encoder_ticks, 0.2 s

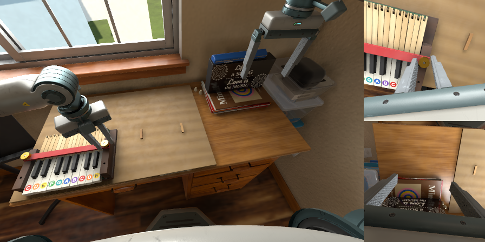R joints 109 55 -88 112 -73 102 -121, 527 -309 281, 0 0 -100, 0 100 0, 128. L joints 78 56 -79 138 -94 96 108, 422 251 93, 0 0 -100, 46 -89 0, 32. Torso joints 649. Base. Camera 129 -6 576, 61 -5 -79, -8 -100 0
3289,2677,1043,3322,1215,3206,668,128,2933,2684,1147,3613,974,3136,3281,32,649,0,0,2048

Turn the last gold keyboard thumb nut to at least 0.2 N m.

3290,2676,1043,3322,1215,3206,668,128,2925,2682,1157,3612,975,3142,3712,32,649,0,0,2048
